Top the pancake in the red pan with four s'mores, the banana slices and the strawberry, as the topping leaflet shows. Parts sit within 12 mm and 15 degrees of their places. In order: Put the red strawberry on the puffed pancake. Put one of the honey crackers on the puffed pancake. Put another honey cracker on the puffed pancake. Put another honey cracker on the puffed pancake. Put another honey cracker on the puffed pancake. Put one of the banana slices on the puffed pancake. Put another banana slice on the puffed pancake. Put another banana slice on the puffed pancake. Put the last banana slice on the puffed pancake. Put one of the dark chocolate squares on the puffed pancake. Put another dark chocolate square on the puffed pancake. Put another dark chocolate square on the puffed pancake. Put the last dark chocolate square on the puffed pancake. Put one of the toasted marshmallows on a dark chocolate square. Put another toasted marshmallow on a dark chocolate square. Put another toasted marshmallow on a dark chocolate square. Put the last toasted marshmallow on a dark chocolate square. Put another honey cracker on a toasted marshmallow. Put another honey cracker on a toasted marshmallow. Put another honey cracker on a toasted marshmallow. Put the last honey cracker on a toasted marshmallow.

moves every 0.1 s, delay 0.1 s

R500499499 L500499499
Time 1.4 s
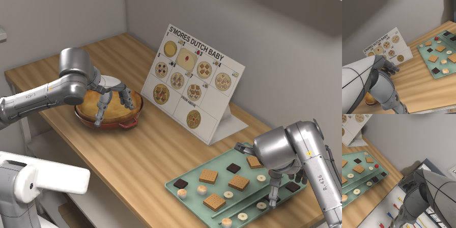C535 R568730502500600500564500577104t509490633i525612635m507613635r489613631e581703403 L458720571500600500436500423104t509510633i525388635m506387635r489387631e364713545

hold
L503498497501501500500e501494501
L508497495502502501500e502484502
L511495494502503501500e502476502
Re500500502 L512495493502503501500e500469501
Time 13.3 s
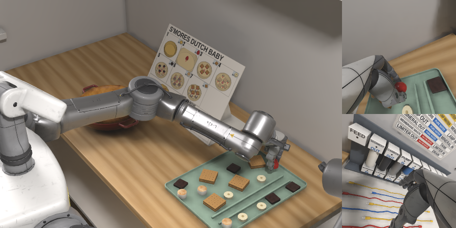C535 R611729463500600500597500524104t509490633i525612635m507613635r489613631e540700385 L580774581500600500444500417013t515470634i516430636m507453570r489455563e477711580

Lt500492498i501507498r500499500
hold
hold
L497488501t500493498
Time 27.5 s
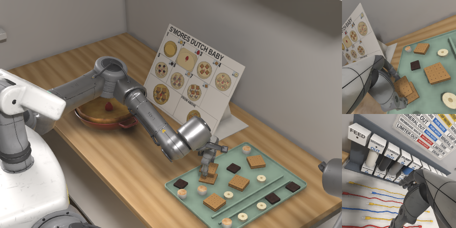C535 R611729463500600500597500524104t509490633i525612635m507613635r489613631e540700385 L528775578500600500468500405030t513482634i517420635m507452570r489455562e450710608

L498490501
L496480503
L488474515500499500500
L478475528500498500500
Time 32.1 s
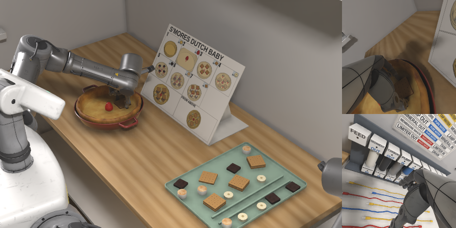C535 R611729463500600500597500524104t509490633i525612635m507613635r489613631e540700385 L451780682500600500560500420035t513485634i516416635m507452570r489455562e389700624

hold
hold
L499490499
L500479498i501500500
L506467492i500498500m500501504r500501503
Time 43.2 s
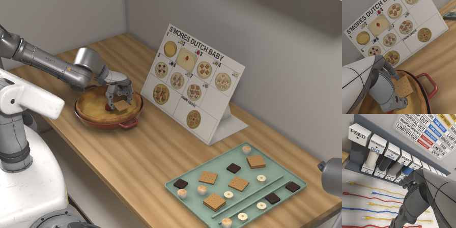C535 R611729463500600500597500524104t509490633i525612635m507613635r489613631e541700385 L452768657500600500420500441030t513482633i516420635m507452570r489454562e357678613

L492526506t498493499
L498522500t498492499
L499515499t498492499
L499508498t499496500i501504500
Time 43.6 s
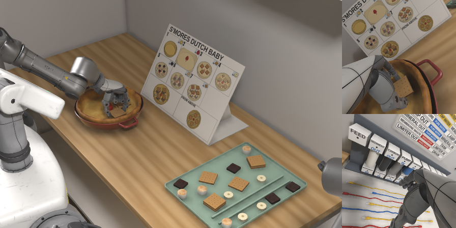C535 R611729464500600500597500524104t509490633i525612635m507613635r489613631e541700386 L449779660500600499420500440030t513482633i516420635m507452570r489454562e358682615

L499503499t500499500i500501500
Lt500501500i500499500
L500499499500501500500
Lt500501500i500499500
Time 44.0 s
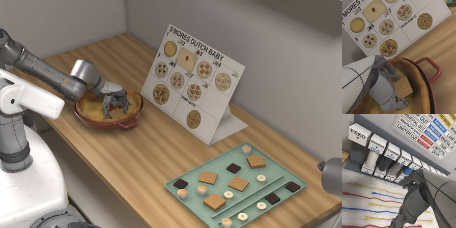C535 R611729463500600500597500524104t509490633i525612635m507613635r489613631e541700385 L448780660500600500420500441032t513484634i516420635m507452570r489454562e359683615

L499499499500500500500t500501500i500498500
L499499499t500503500i500496500
Li500496500
Lt500501500
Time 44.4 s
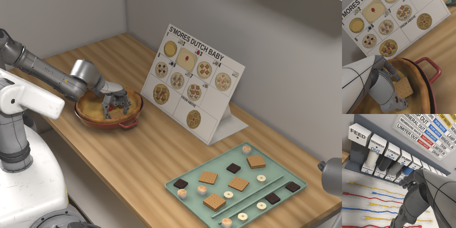C535 R611729463500600500597500524104t509490633i525612635m507613635r489613631e541700386 L449780660500600500419500441035t513486634i516417635m507452570r489454562e359683615

Lt500499500
hold
Li500501500
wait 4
L500499498
hold
Li500498500m500500502r500501502
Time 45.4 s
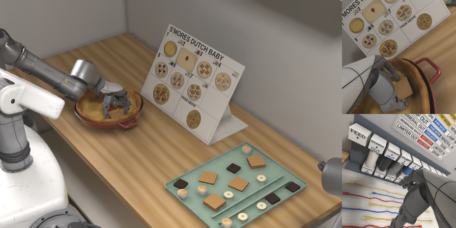C535 R611729463500600500597500524104t509490633i525612635m507613635r489613631e541700386 L449780660500600500419500441035t513486634i516416635m507452570r489454562e359683615

Li500497500m500501506r500501505
Lm500500506r500501506
L499498499m500500506r500501506
L499490499m500500504r500501504
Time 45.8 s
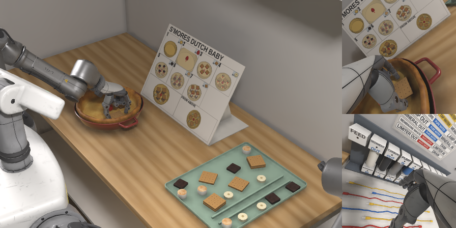C535 R611729463500600500597500524104t509490633i525612635m507613635r489613631e541700386 L449780660500600500419500441036t513486634i516413635m507453576r489456567e359683615

L501479498r500501503
L508468493m500500502
L519461486r500500501
L531467477500502500500
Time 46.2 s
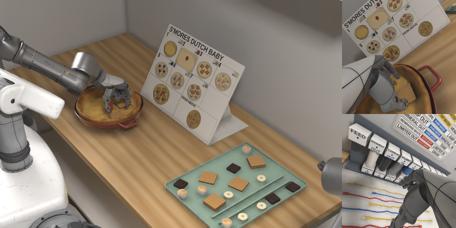C535 R611729463500600500597500524104t509490633i525612635m507613635r489613631e541700385 L451771659500600500419500441036t513486634i516413635m507453580r489457571e357680614

L541479471500504500500i500499500e520504509
L546490469500505500500
L547495469500505500500t500501500
L547499468500506500500
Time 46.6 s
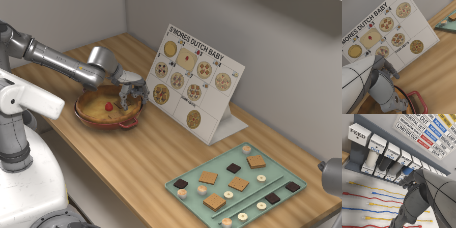C535 R611729463500600500597500524104t509490633i525612635m507613635r489613631e541700386 L469763647500600500416500445037t513486634i516413635m507453580r489457571e364680616

L547498468500507500500
L547499468500506500500
L548499469500506500500i500499500
L548499470500506500500e547513507
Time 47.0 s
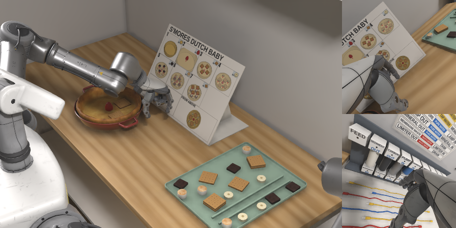C535 R611729463500600500597500524104t509490633i525612635m507613635r489613631e541700385 L490763634499600499412499453037t513486634i516412635m507453580r489457571e379687622

L548499472501506499500e549512504
L549498472501506499500e548513502
L549499472500506499500e550512499
L549499473500506499500
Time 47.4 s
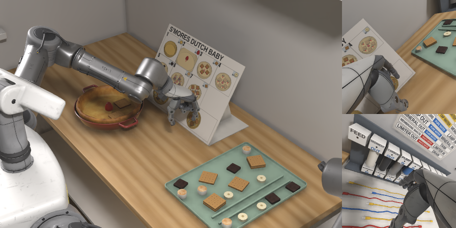C535 R611729463500600500597500524104t509490633i525612635m507613635r489613631e540700385 L511762622500600500408499461038t513486634i516412635m507453580r489457571e398692624

L549499474500506499500
L549499474500506499500
L550499474501506499500
L549500475501506500500
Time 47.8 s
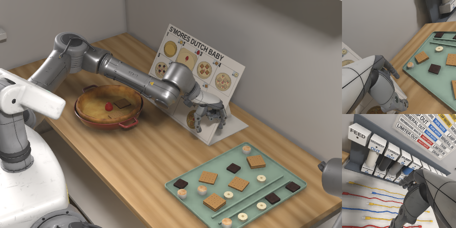C535 R611729463500600500597500524104t509490633i525612635m507613635r489613631e540699385 L533763611500600499405499470038t513486634i516412635m507453580r489457571e419696622

L550500475500506499500e551506480
L549504475500505499500
L548509476501505499500
L541516479
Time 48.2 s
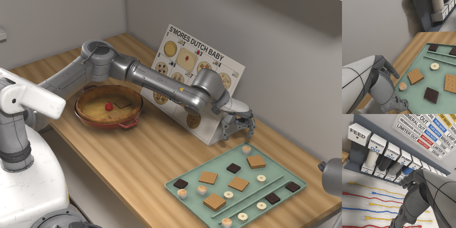C535 R611729463500600500597500524104t509490633i525612635m507613635r489613631e540699385 L555764601499600499402499478038t513486634i516412635m507453580r489457571e441699614

L533521484
L519521491
L507517497
L500510500
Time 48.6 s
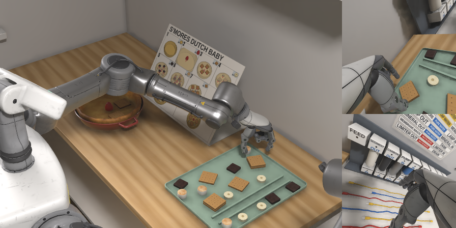C535 R611729463500600500597500524104t509490633i525612635m507613635r489613631e540699385 L568773595499600500402499480038t513486634i516412635m507453580r489457571e455706604

L499504501500500499500
hold
hold
L498499501
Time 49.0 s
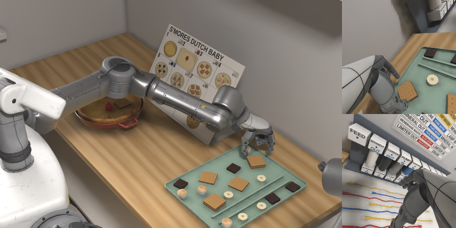C535 R611729463500600500597500524104t509490633i525612635m507613635r489613631e540699385 L568775595500600500402500480038t513486634i516412635m507453580r489457571e456708604

hold
L497499501
L497499502
hold
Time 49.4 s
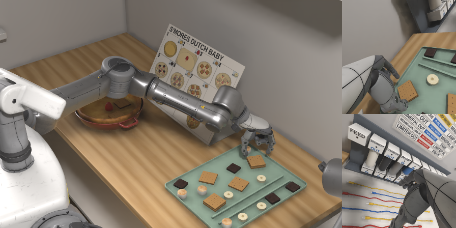C535 R611729463500600500597500524104t509490633i525612635m507613635r489613631e540699385 L568775595500600500402500480038t513486634i516412635m507453580r489457571e456708604

hold
hold
L498505500
L498511500e504505496
L498515500
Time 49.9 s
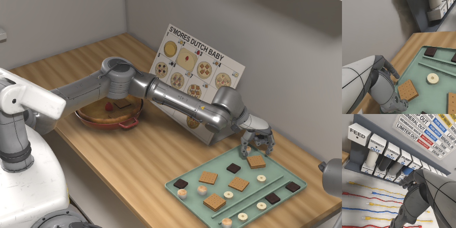C535 R611729463500600500597500524104t509490633i525612635m507613635r489613631e540699385 L568776595499600500402499480038t513486634i516412635m507453580r489457571e455709604

L499514500
L498511500
L498507500
hold
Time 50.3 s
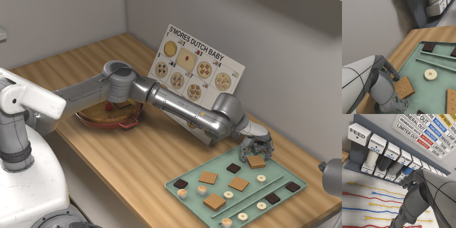C535 R611729463500600500597500524104t509490633i525612635m507613635r489613631e540699385 L568782595499600500402499480038t513486634i516412635m507453580r489457571e456711603

hold
hold
Lt500498500i500504500
Lt501495500i500507500
Lt501492500i500505500
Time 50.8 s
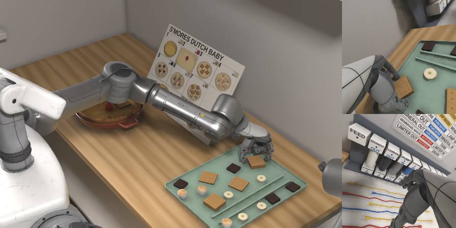C535 R611729463500600500597500524104t509490633i525612635m507613635r489613631e540699385 L568783595500600500402500480036t513485634i516414635m507453580r489457571e456712603

Lt501492500i500505500
Lt500503500i500501500
Lt499501500i500505500m500500499r500500499
Lt500497499i501508499m500500496r500500497
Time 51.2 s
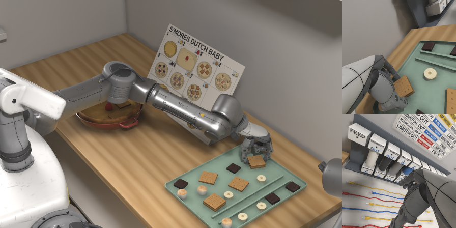C535 R611729463500600500597500524104t509490633i525612635m507613635r489613631e540699385 L568783595500600500402500480031t513483634i516417635m507453580r489457571e456712603

Lt500495499i501506499r500500497
Lt500492499i500507499m500500497r500500497
L499497500t500492500m500500497r500500497
L499495500t500492500m500500497r500500497
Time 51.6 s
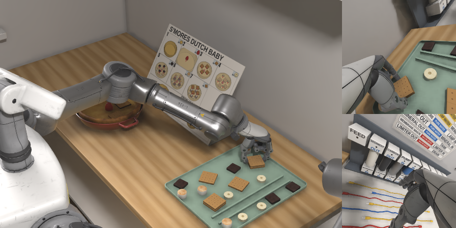C535 R611729463500600500597500524104t509490633i525612635m507613635r489613631e540699385 L568783595500600500402500480030t513482634i516420635m507453576r489457567e456712603

L498492501t500493499i501507499m500500497r500500497
L498490501t500493499m500500497r500499497
L498488500
L498487499t500493499m500499497
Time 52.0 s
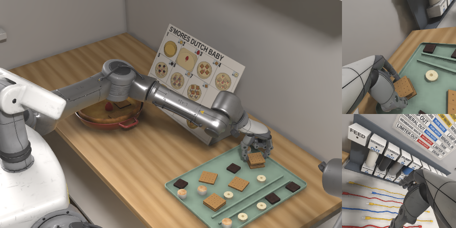C535 R611729463500600500597500524104t509490633i525612635m507613635r489613631e540699385 L568779596500600500402500480030t513482634i516420635m507453572r489456563e456711604

L498486500t500493499r500499499
L499488500
hold
hold
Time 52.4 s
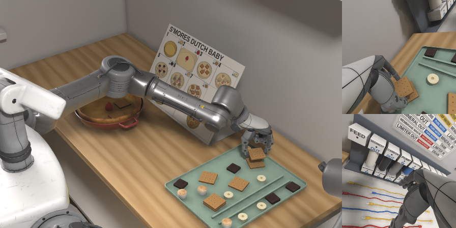C535 R611729463500600500597500524104t509490633i525612635m507613635r489613631e540699385 L568774595500600500402500480030t513482634i516420635m507452569r489455562e455708604

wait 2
Lt500493499r500499500
Lt500493499
Lt500493499
L499500500t500493499
Lt500493499
Lt500493499
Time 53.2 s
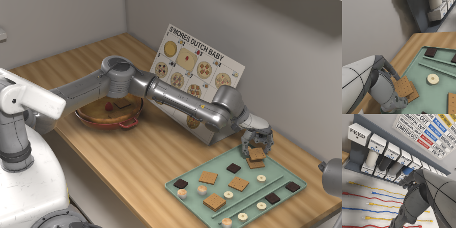C535 R611729463500600500597500524104t509490633i525612635m507613635r489613631e540699385 L568775595500600500402500480030t513482634i516420635m507452569r489454562e456708604

L498497500t500493499
L497489500t500493499
L495480501t500493499
L482474507t500493499e487483511
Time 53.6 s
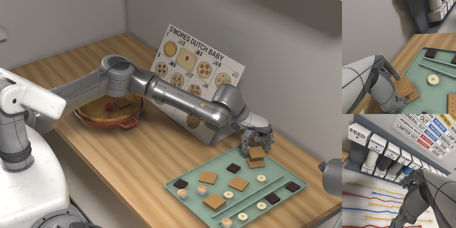C535 R611729463500600500597500524104t509490633i525612635m507613635r489613631e540699385 L568772595500600500402500480030t513482634i516420635m507452569r489454562e455707604

L467473512t500493499e473480521
L455480518500498500500t500493500e462485526
L449490521499497500500t500493500e456491525
L449495522499496500500t500493499
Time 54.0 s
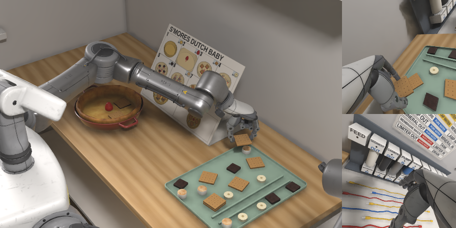C535 R611729463500600500597500524104t509490633i525612635m507613635r489613631e540700385 L553763601501600501402501478030t513482634i516420635m507452569r489454562e444700612

L449499522499496501500t500493499
L450500524500495501500t500493499
L450500527500495501500t500493499
L451500529499495501500t500493499
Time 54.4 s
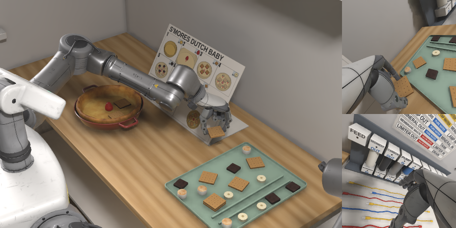C535 R611729463499600500597500524104t509490633i525612635m507613635r489613631e540699385 L532762610501600501404501472030t513482634i516420635m507452569r489454562e423697621

L452500530499495501500t500493499e458489507
L453500530499495501500t500493499
L454500531500495501500t500493499
L455499531500496500500t500493499
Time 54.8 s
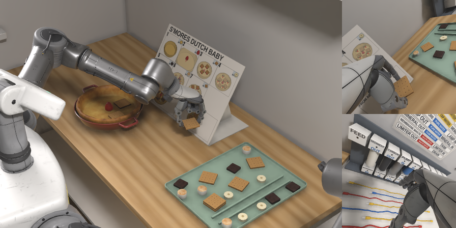C535 R611729463500600500597500524104t509490633i525612635m507613635r489613631e540700385 L512763623500600500406500465030t513482634i516420635m507452569r489454562e403693624

L455499532500496500500t500493499
L455499532500495501500t500493499
L456500533500495501500t500493499
L456500533500495500500t499493499
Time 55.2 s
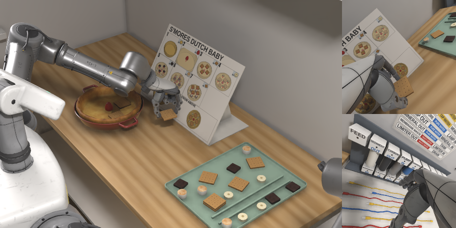C535 R611729463500600500597500524104t509490633i525612635m507613635r489613631e540700385 L493762637500600500409500458030t513482634i516420635m507452569r489454562e385689623

L456499533499495500500t499493499
L456499533500495501500t499493499
L457499533500495501500t499493499
L457499533500495500500t499493499
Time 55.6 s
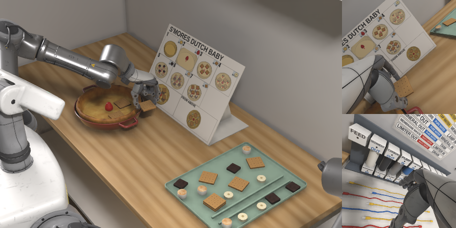C535 R611729463500600500597500524104t509490633i525612635m507613635r489613631e540700385 L475763651500600500412500452030t513482634i516420635m507452569r489454562e371684620

L457499533500495500500t499493499
L456499533500495501500t499493499
L457499533500495500500t499493499
L457501533501495500500t499493499
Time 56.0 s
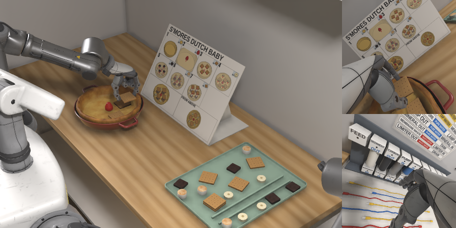C535 R611729463500600500597500524104t509490633i525612635m507613635r489613631e541700385 L456763665500600500416500446030t513482634i516420635m507452569r489454562e361680615

L457504533501495500500t499493499
L459508531t499493499
L462513528500498501500t499493499
L471519522500498501500t499493499
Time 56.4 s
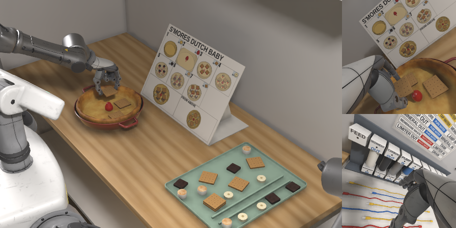C535 R611729463500600500597500524104t509490633i525612635m507613635r489613631e541700386 L438766679501600500419500441030t513482634i516420635m507452569r489454562e356677613

L480524515t499493499
L490525507t499493499
L496523501t499493499e511508507
L499516499t499493499
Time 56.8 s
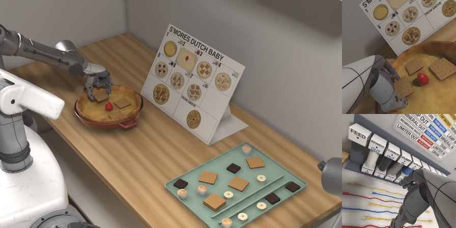C535 R611729464500600500597500524104t509490633i525612635m507613635r489613631e541700386 L431776684500600499420499440030t513482634i516420635m507452569r489454562e358680614

L500509499t499495500i500505500
Lt500498500i500502500
L499500499t500501500i500499500
hold
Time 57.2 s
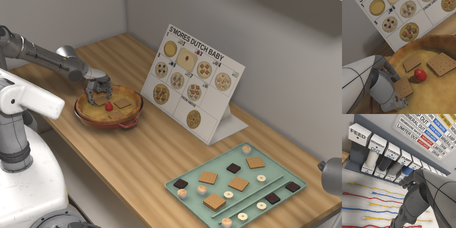C535 R611729463500600500597500524104t509490633i525612635m507613635r489613631e541700386 L431780684500600500420500440031t513483634i516420635m507452569r489454562e360682615

Lt500501500i500499500
Li500498500
Lt499503500i500496500
Li500495500
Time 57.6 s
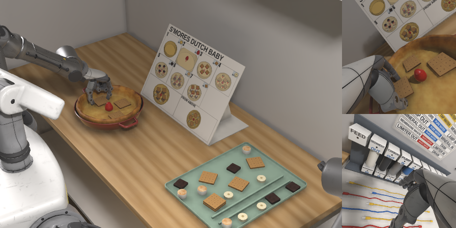C535 R611729463500600500597500524104t509490633i525612635m507613635r489613631e541700386 L431780684500600500420500440033t513484634i516418635m507452569r489454562e360682616

Lt500502500i500496500
Lt500499500i500497500
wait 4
Li501500500
L501498498i500501500
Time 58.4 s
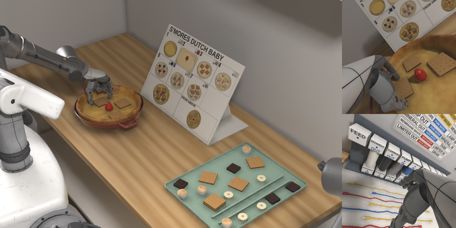C535 R611729463500600500597500524104t509490633i525612635m507613635r489613631e541700386 L431780685500600500420500440037t513485634i516413635m507452569r489454562e360682616

hold
Li500499500m500501503r500501503
Li500499500m500501506r500502505
Lm500501508r500502506
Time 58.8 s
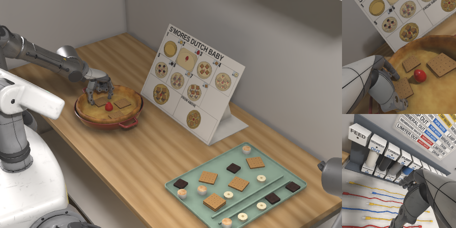C535 R611729463500600500597500524104t509490633i525612635m507613635r489613631e541700386 L431780684500600500420500440036t513485634i516414635m507452571r489455564e360682616

L499497499m500500506r500501505
L499489499m500500504r500501504
L501478497r500500502
L507467489m500500502r500500501
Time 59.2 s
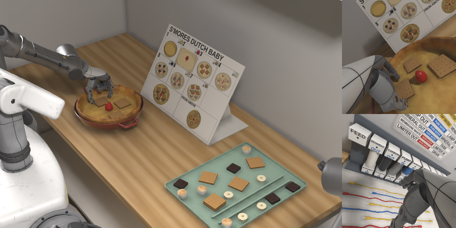C535 R611729464500600500597500524104t509490633i525612635m507613635r489613631e541700386 L431777684500600500420500440036t513485634i516413635m507453579r489457571e360681615

L513461480
L521468468500499500500
L528480459
L531491455500498499500
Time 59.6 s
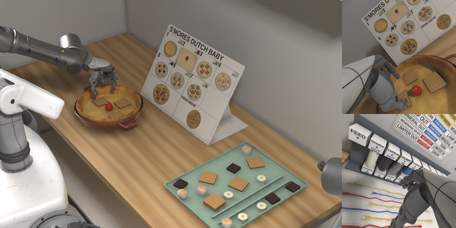C535 R610729463500600500597500524104t509490633i525612635m507613635r489613631e541700386 L438764675500600500421500439036t513485634i516413635m507453580r489457571e355676611

L532496454500497499500
L532499453499496500500
L532500453499496500500
L532500453499497499500
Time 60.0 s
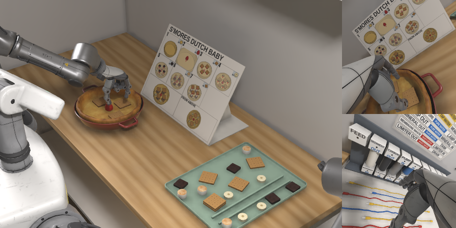C535 R611729463500600500597500524104t509490633i525612635m507613635r489613631e541700386 L452762655499600501424500435036t513485634i516413635m507453580r489457571e355676611

L532499453499497499500
L532499454500496500500
L532500454500496500500e529513514
L531500454500497500500
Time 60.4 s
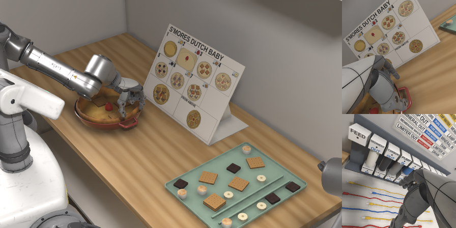C535 R611729463500600500597500524104t509490633i525612635m507613635r489613631e541700386 L467762636500600501428500431036t513485634i516413635m507453580r489457571e362680616

L532499454500497500500
L532499454499497500500
L531499454499496500500
L531499454500496500500e552517509
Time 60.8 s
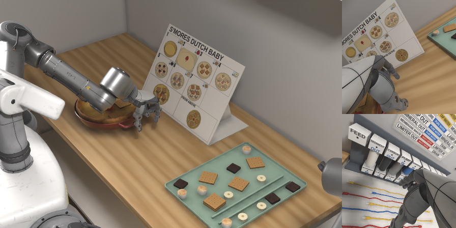C535 R611729463500600500597500524104t509490633i525612635m507613635r489613631e541700386 L481762617500600500431500427036t513485634i516413635m507453580r489457571e377687622

L532500454500497500500e556515506
L532499454500497500500
L531499453500497500500
L531499454500496500500
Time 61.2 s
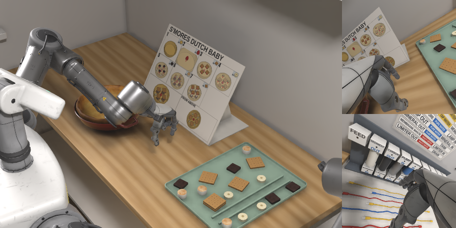C535 R611729463500600500597500524104t509490633i525612635m507613635r489613631e540699385 L495762597500600500435500424036t513485634i516413635m507453580r489457571e399694624

L532500454500496500500e565512487
L532500454500497500500
L531499454500497500500
L531500455500496500500
